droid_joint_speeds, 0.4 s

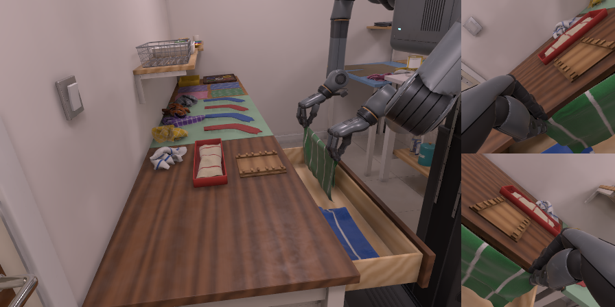R joints 38 100 -121 110 -76 -42 167, 287 -405 899, 17 1 -99, 99 3 17, 0, tips 16 39 125, 24 51 125, 6 50 125, -13 48 121. L joints 41 14 -113 106 -9 -102 124, 282 -84 902, 17 1 -98, -98 -3 -17, 0, tips 15 -37 124, 24 -50 125, 6 -49 126, -13 -48 121. Torso joints 828. Base. Camera 632 783 1325, -1 -91 -41, -100 5 -8

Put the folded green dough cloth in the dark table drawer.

[-0.02, -0.01, 0.01, -0.12, -0.10, 0.03, 0.13, 1.00, 0.000, 0.000, 0.000, 0.000, 0.000, 0.000, 0.000, 0.000, 0.000, 0.000, 0.000, 0.000, 0.00, -0.15, -0.01, -0.15, 0.05, 0.02, 0.03, 1.00, 0.000, 0.000, 0.000, 0.000, 0.000, 0.000, 0.000, 0.000, 0.000, 0.000, 0.000, 0.000, 0.000, 0.000, 0.000, 0.000]
